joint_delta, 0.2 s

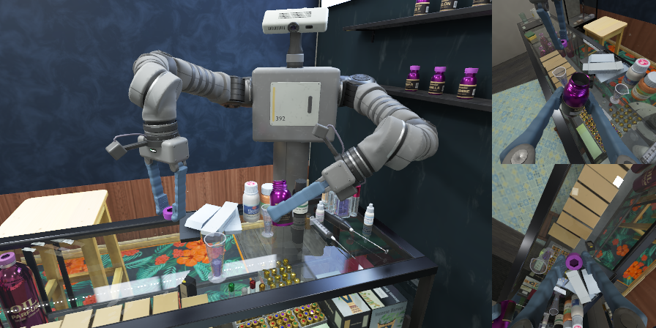R joints 111 30 -119 61 -97 100 -157, 670 -292 1045, 1 0 -100, -49 -87 0, 32. L joints 75 15 -60 59 -98 87 -105, 662 -59 1051, -4 -80 -60, -92 26 -29, 41. Camera 1200 -75 1355, -93 -9 -35, -9 100 -2

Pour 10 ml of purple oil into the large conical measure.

R432511507497497435538490 L500500500500500500500491
